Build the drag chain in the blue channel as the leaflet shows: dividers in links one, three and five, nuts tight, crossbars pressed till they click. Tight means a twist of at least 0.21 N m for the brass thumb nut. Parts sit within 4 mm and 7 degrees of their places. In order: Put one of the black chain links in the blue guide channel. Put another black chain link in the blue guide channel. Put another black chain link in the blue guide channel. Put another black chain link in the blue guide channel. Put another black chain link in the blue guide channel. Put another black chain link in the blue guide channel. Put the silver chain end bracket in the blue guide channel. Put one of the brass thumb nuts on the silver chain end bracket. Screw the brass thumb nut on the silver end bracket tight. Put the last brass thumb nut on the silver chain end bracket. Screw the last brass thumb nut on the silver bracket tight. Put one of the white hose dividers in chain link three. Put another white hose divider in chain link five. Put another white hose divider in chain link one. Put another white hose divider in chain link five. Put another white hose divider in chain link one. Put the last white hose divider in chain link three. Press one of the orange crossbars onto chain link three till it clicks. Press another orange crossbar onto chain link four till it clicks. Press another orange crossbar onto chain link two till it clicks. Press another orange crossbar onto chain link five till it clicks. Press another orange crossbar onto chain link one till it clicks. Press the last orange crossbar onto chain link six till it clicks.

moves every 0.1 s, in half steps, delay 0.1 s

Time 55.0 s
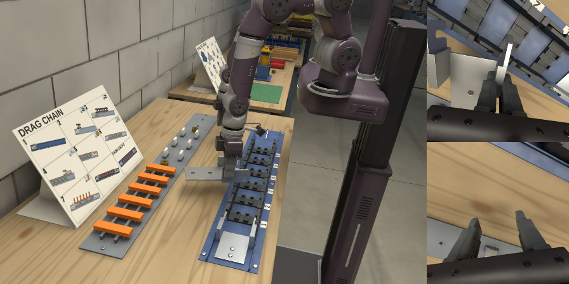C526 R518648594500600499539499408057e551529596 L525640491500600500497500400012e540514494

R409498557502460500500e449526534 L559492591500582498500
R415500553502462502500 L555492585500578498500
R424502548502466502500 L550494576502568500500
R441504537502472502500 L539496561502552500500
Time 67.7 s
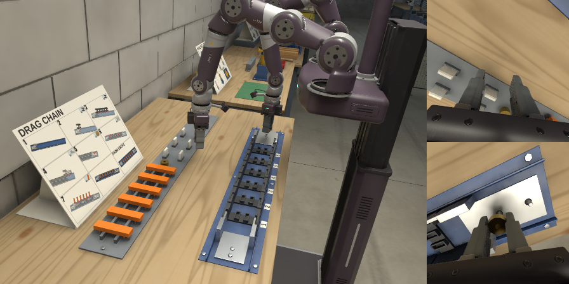C526 R571652603500600500546500589027e560526604 L498645544500600500513500401042e521522535

R502498500
hold
R502498500
R504502502
R504508504
R502516504
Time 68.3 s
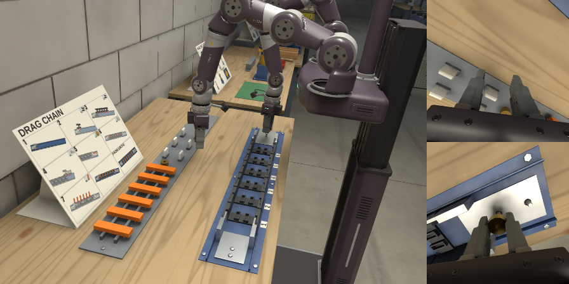C526 R571653603500600500546500589027e560527605 L498645544500600500513500401042e521522535

R502520500
R502518498
R502514500500508500500
R502508500500548500500
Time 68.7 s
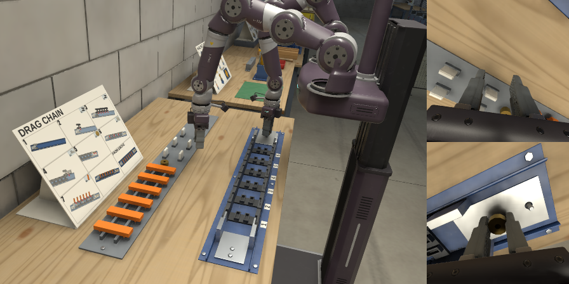C526 R571657604500600500547500588027e559531606 L498645544500600500513500401042e521522535

R502504500500592500500
R502504500500614500500
R502504500500618500500
R502504500500618500500
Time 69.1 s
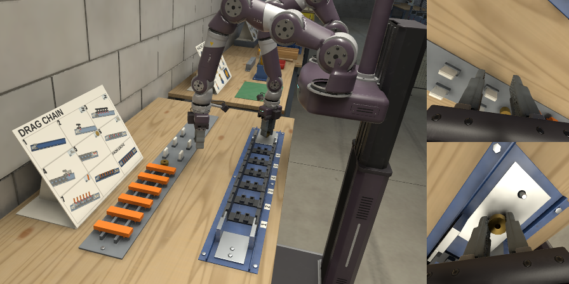C526 R571657604500600500591500541027e559531605 L498645544500600500513500401042e521522535

R502504500500618500500
R502504500498620502500
R502504500498618502500
R502504500500618500500
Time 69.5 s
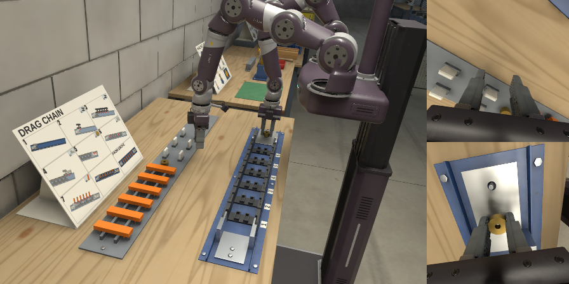C526 R571657604500600500591500458027e559531606 L498645544500600500513500401042e521522535

R502504500500620500500
R502504500500618500500
R502504500498620500500
R502504500498620502500
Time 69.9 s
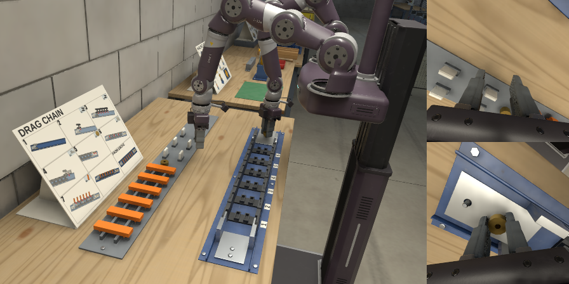C526 R571657604500600501527500404027e559531605 L498645544500600500513500401042e521522535

R502504500500620500500e504504500
R502504500500618500500
R502502500498618502500
R502502500498618502500
